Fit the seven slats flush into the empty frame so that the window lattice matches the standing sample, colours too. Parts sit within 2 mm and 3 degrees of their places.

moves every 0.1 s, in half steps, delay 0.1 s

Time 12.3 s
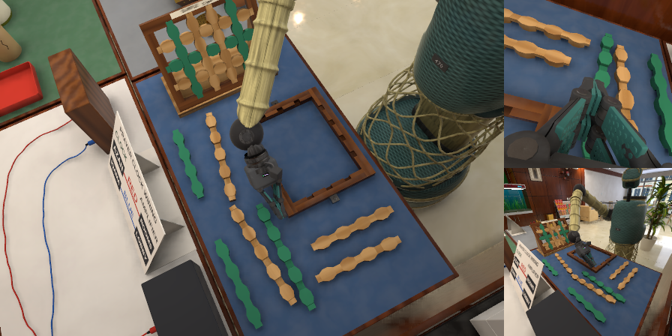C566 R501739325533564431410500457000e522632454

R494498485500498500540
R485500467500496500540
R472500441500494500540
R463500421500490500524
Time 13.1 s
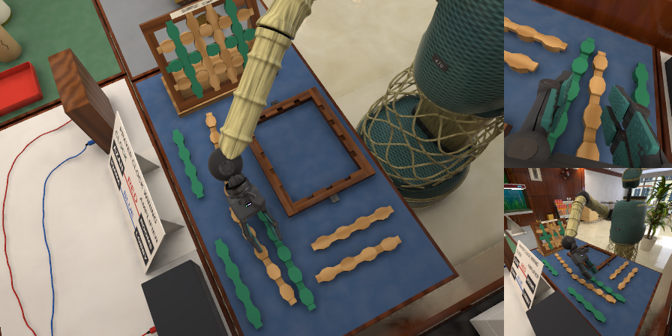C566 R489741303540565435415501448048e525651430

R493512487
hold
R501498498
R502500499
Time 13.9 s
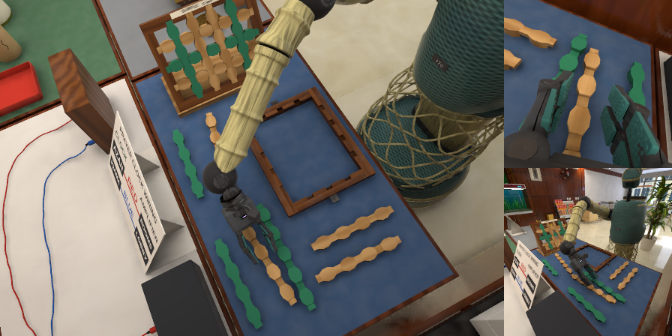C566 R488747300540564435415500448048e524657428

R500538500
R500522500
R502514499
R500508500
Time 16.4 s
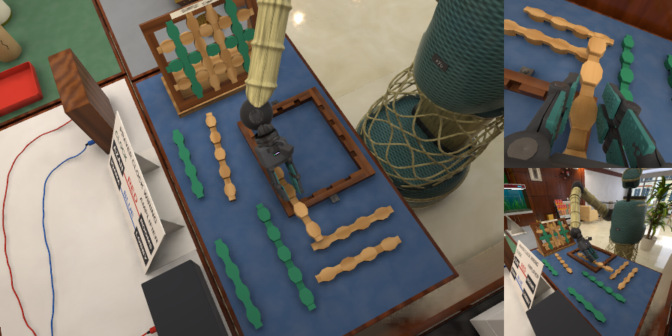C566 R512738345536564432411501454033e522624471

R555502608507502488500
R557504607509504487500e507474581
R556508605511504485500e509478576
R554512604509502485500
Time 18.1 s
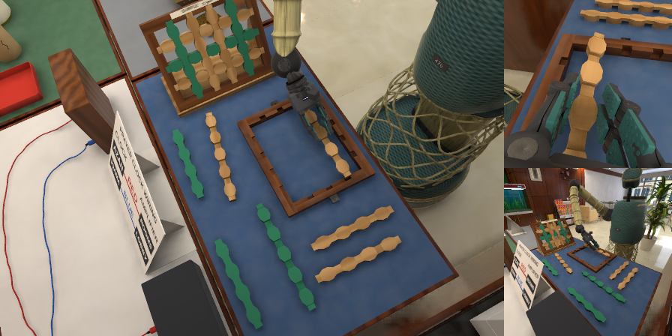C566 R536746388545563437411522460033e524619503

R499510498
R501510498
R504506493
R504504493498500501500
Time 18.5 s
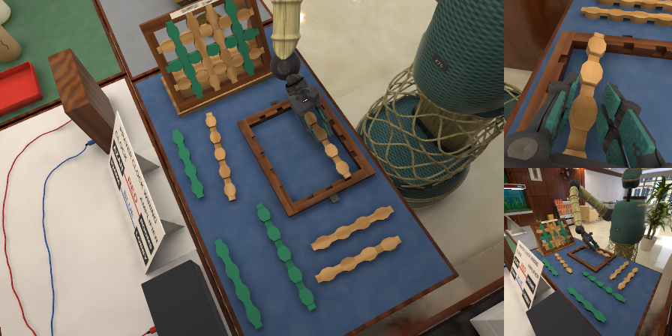C566 R536748388545564438412523459033e523620501

R501504498496500499500
R498504501
R496502499496500501500
R498500499496500507500
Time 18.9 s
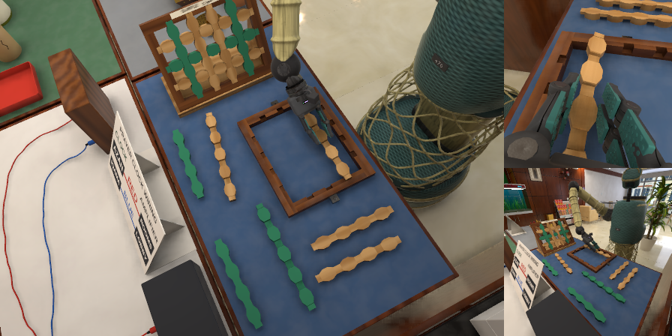C566 R536749387546562436412522459033e521623503

R503502503492500517500
R505506505490500523500
R505510505490500523500
R505512503492500517500
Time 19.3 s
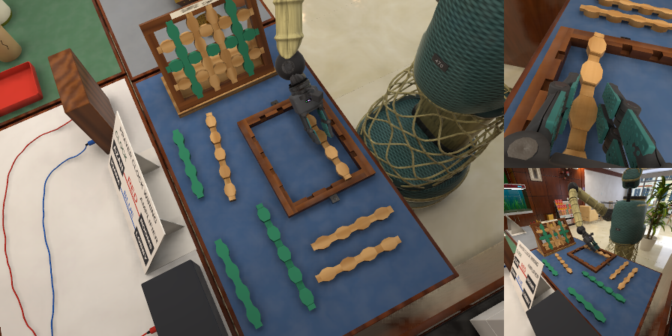C566 R537750388537564433410508458033e520626510

R505514503494500510500
R503512503497500505500
R502506501
hold
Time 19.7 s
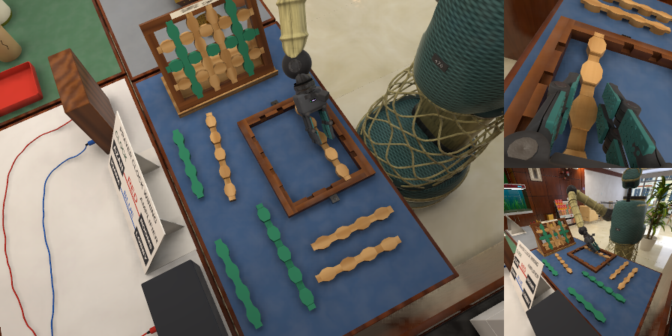C566 R538752388533564430410500457033e517631514

hold
R500500500
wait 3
R500500500500500500517
hold
hold
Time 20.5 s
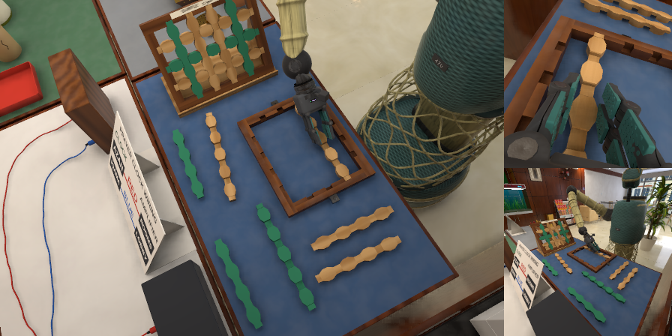C566 R537752388533564430409500457038e517631514

hold
hold
hold
R501482498
R499462490
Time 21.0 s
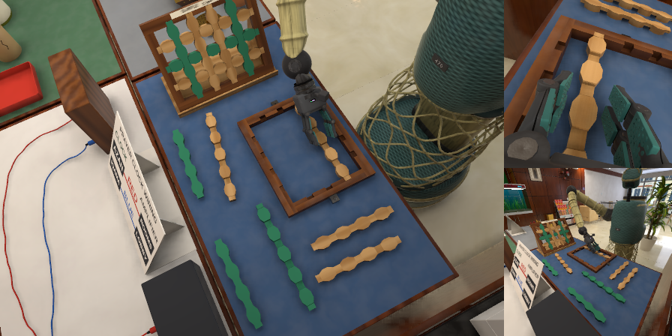C566 R537752388533564430409500458050e518630514

R487452456
R473454418
R464466392
R464476385
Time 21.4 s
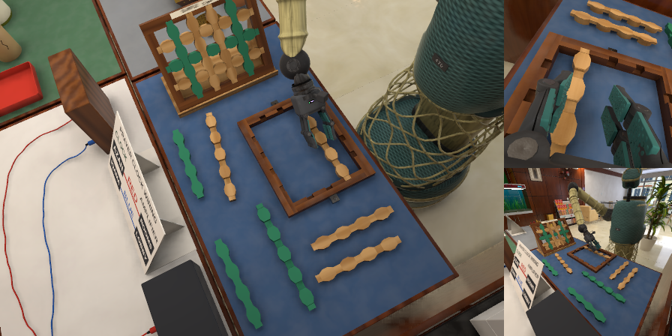C566 R533742376533564430410500457050e522622500

R462482384
R459486382
R459492381
R461496382
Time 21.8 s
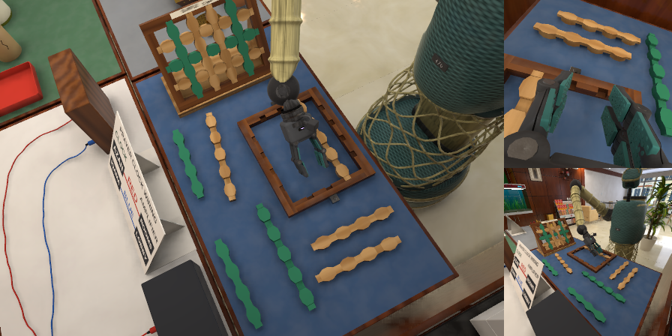C566 R524739351534564431410501457050e523622476

R461498382
R459500382
R459504382
R459506382
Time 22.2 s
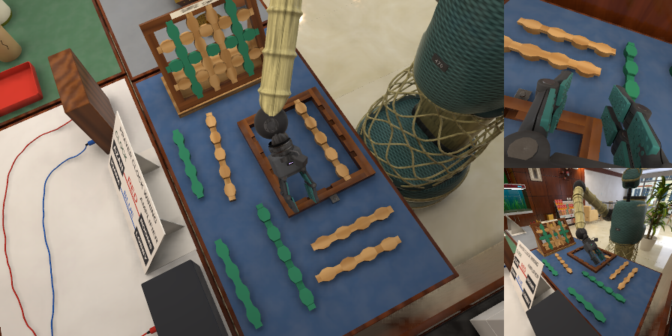C566 R515738326534564431410501457050e526628452

R460510384499502502500
R462514394
R472518423
R482518453
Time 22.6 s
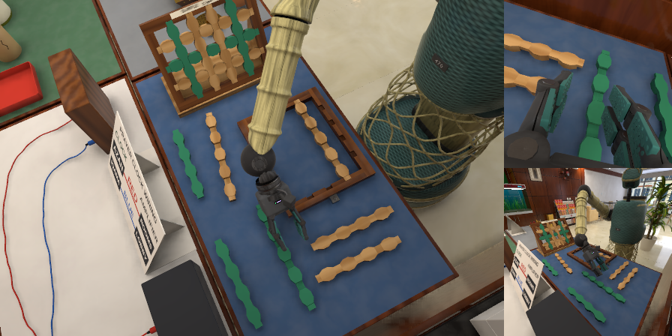C566 R507741302533565431410501457050e530639432

R491510480
hold
R499500502
R499500502
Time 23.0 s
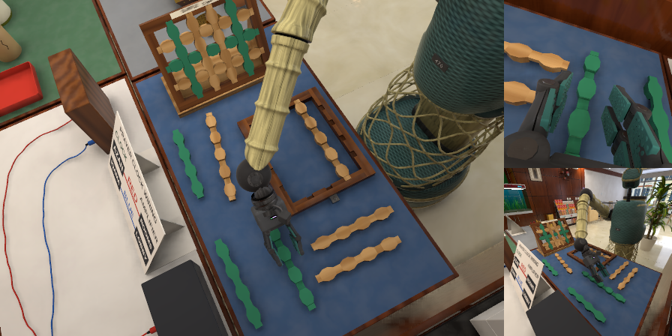C566 R505743298533564431410500457050e530641430

hold
hold
R498500501
hold
hold
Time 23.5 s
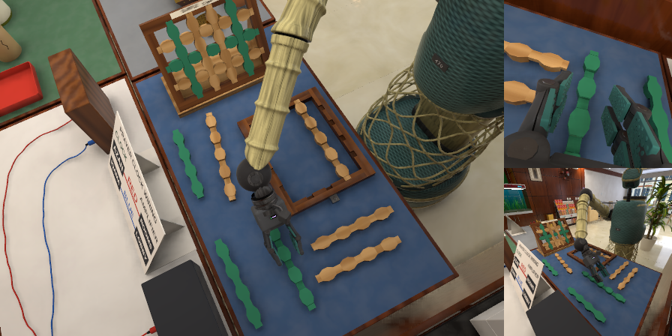C566 R504743298532564430409500458050e529642430

hold
R499524502
R495548503
R494552502
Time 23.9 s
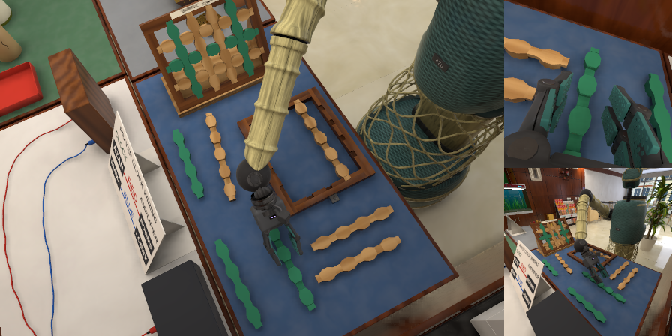C566 R504748298532564431410500457050e528645430

R498538501
R502522501
R502514499
R500508500
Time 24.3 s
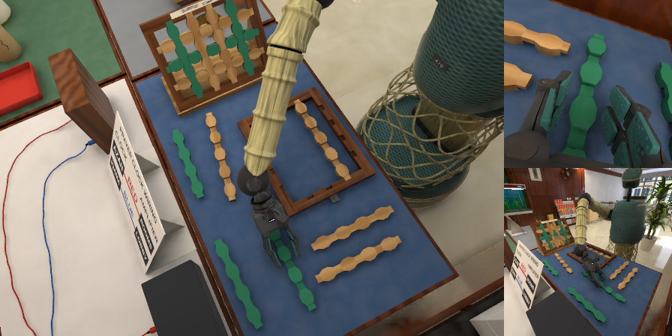C566 R504754299532564430409500458050e526649429

hold
hold
hold
R500500500500500500460
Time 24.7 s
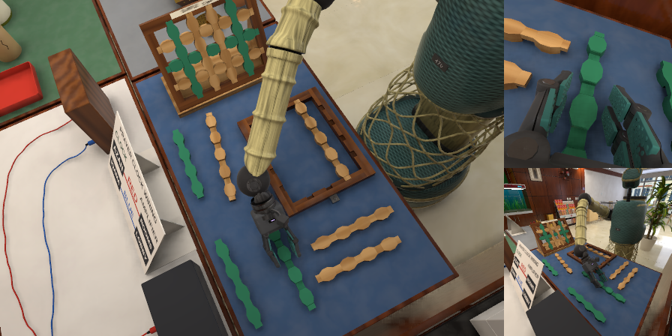C566 R504754299532564430409500458050e526649429

R502500499500500500460
R502498499500500500460
R500498500500500500490
R500498500500500500490
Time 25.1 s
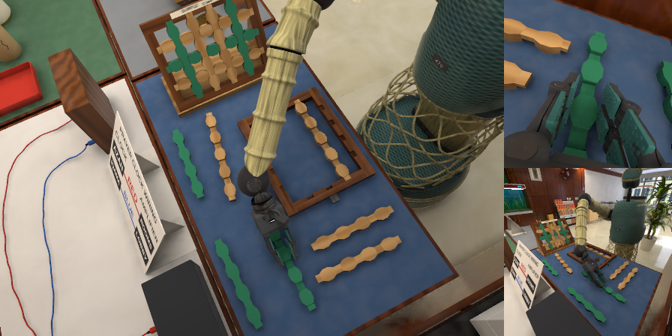C566 R504754299532564430409500458033e526649429

R500500500500500500490
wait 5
R500480500
R502462506
R507444533
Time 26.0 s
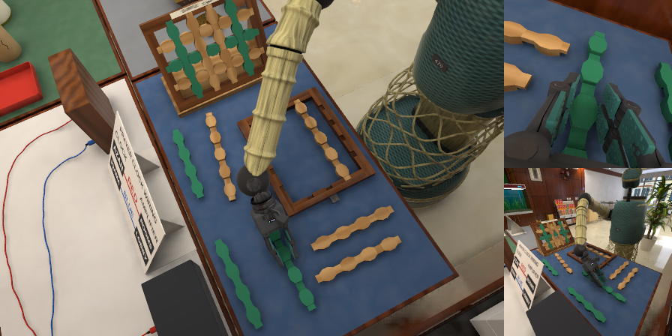C566 R504751299532564430409500458033e527646430

R513442565
R515450591
R519468605e484442597
R520480610e483452602
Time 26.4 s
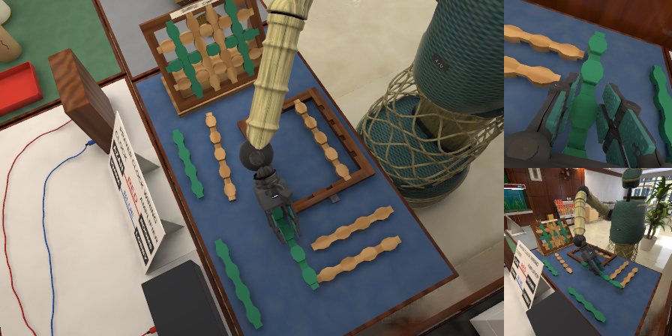C566 R507741316532564430409499458033e525633447

R521486614e487458601
R522490616503498497500e490462598
R521494614505498495500e493466593
R521498614506498490500e499470585
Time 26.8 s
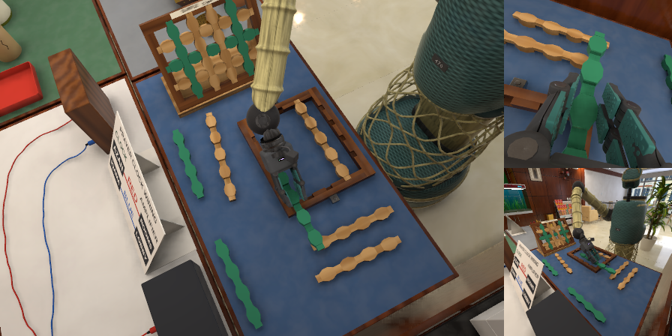C566 R513738341533564431409501458033e523624469

R521502614509498485500e504472578
R521506614511500485500
R521510612511500485500
R520518610509498485500
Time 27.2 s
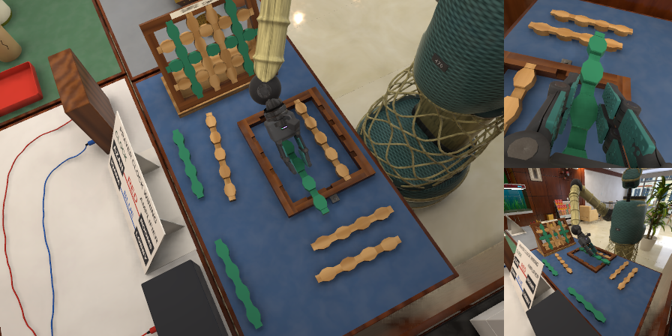C566 R518739365539564434410513459033e524619486

R518526603509498485500
R513530573507498488500
R508528537
R504518514
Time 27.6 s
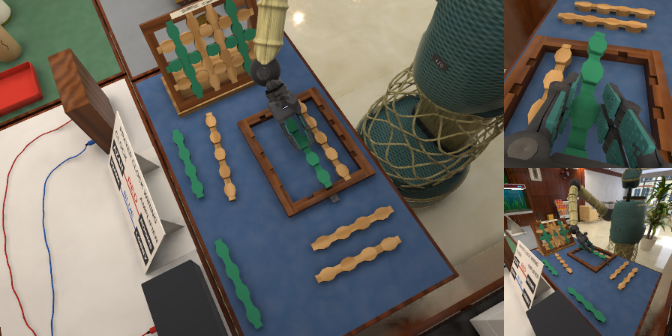C566 R521744381545563437412522459033e523620495

hold
R501500502
hold
R500502500
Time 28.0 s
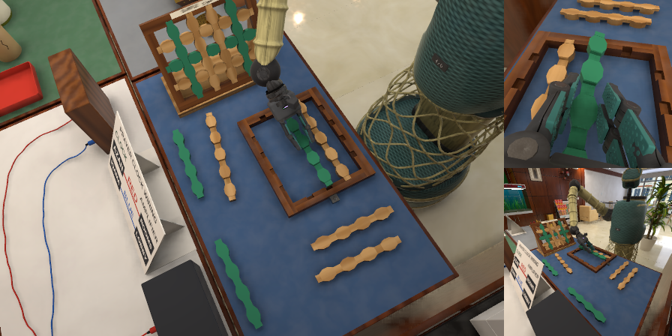C566 R521745382545563437412522459033e523620495

R500504500502500499500
R500508500
R500512500
R500512500
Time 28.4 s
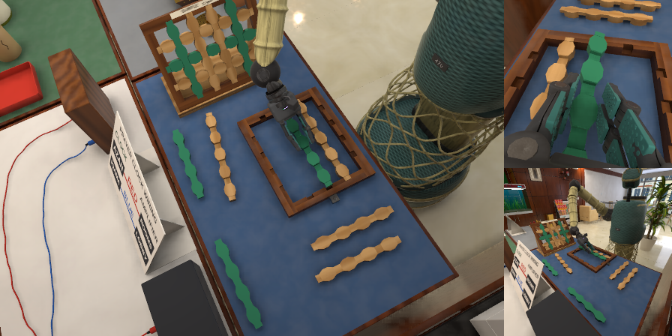C566 R521747382545564438412522459033e522621494

R503508497
R504504493
R503502495498500499500
R499504498
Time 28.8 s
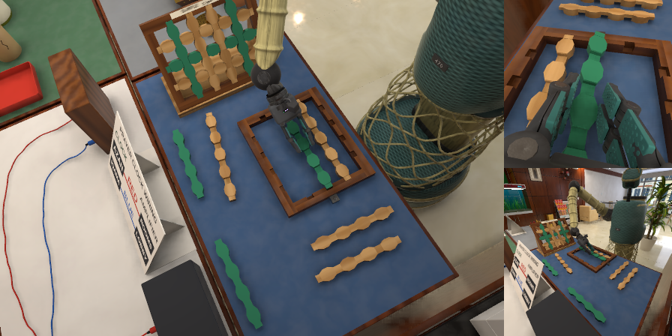C566 R522748381545563437412522458033e521623494

R496504501496500501500
R496502499497500503500
R498502501493500512500
R503504503489500521500
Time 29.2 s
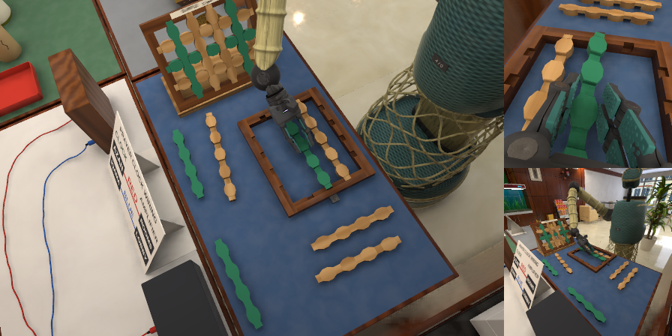C566 R521749381543563436411518457033e520624496

R503508505488500524500
R503512505489500521500
R503514505493500514500
R503514503
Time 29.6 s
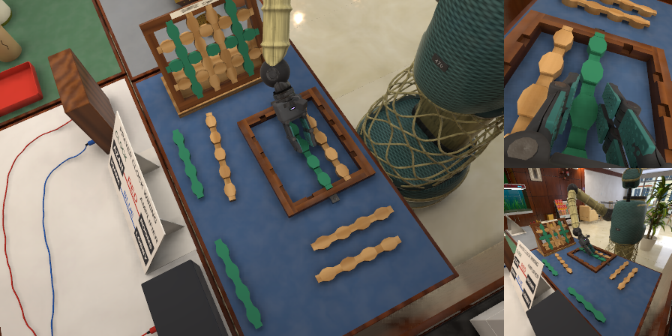C566 R523751381534564431410501457033e518629504

R501510504499500502500
hold
hold
R500500500500500500500
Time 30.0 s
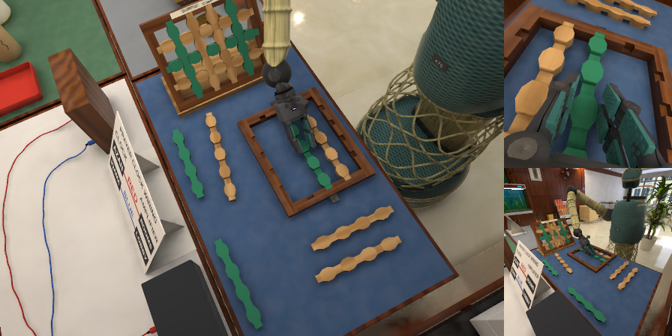C566 R523753382534563430410500457033e516631506

hold
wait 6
R500500500500500500517
hold
hold
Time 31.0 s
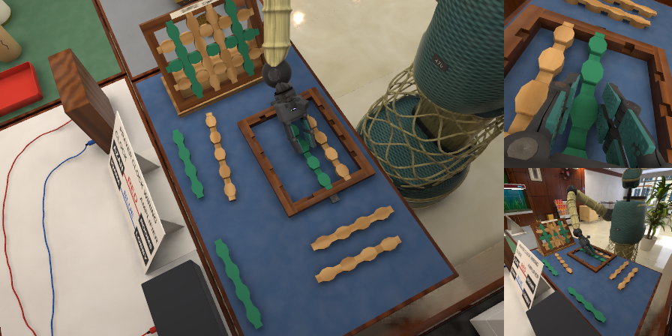C566 R523753382534563430410500457041e516631506

hold
hold
hold
R500482500502500501500
R492462500502502501500
